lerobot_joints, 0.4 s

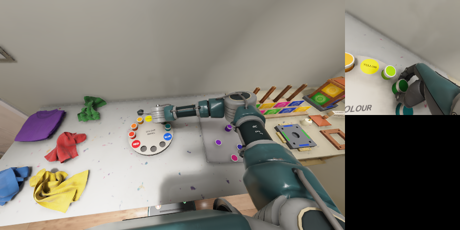R joints 74 22 -104 95 34 -78 104, 558 2 45, 1 -1 -100, 96 -26 1, 27, tips 14 25 124, 24 68 125, 6 68 124, -10 43 56, -22 42 51. Torso joints 739. Base. Camera 129 -10 653, 60 -6 -79, -11 -99 0
{"j1.pos": 73.9, "j2.pos": 21.8, "j3.pos": -104.2, "j4.pos": 95.4, "j5.pos": 33.8, "j6.pos": -78.5, "j7.pos": 103.7, "grip.pos": 28, "thumb_x.pos": 14.5, "thumb_y.pos": 25.4, "thumb_z.pos": 124.0, "index_x.pos": 24.4, "index_y.pos": 67.9, "index_z.pos": 125.3, "middle_x.pos": 5.8, "middle_y.pos": 67.7, "middle_z.pos": 124.4, "ring_x.pos": -10.1, "ring_y.pos": 43.1, "ring_z.pos": 55.9, "little_x.pos": -21.9, "little_y.pos": 41.9, "little_z.pos": 50.9, "t1.pos": 739.3, "forward.pos": 0.0, "left.pos": 0.0, "turn_left.pos": 0.0}

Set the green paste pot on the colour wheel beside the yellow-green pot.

{"j1.pos": 73.2, "j2.pos": 21.6, "j3.pos": -104.3, "j4.pos": 94.7, "j5.pos": 33.2, "j6.pos": -78.0, "j7.pos": 103.8, "grip.pos": 13, "thumb_x.pos": 16.3, "thumb_y.pos": 36.4, "thumb_z.pos": 122.0, "index_x.pos": 23.4, "index_y.pos": 61.8, "index_z.pos": 124.3, "middle_x.pos": 5.8, "middle_y.pos": 62.7, "middle_z.pos": 123.4, "ring_x.pos": -10.6, "ring_y.pos": 42.7, "ring_z.pos": 55.5, "little_x.pos": -21.3, "little_y.pos": 41.1, "little_z.pos": 51.2, "t1.pos": 739.3, "forward.pos": 0.0, "left.pos": 0.1, "turn_left.pos": 0.0}
